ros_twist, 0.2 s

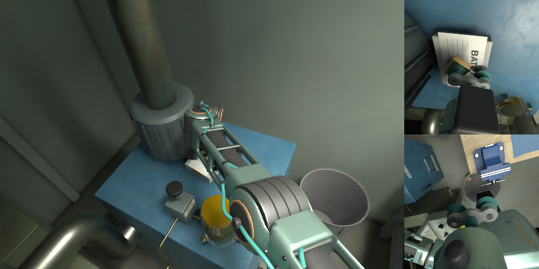R 382 62 1321, 0 0 -100, 0 -100 0, 40. L 510 765 912, 4 6 -100, -34 -94 -7, 0. Camera 125 501 1537, 54 40 -74, 48 -87 -12

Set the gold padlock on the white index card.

right_twist: {linear: {x: 0.000, y: 0.000, z: 0.000}, angular: {x: 0.00, y: 0.00, z: 0.00}}
right_gripper: {position: 0.040}
left_twist: {linear: {x: 0.000, y: 0.000, z: 0.000}, angular: {x: 0.00, y: 0.00, z: 0.00}}
left_gripper: {position: 0.000}
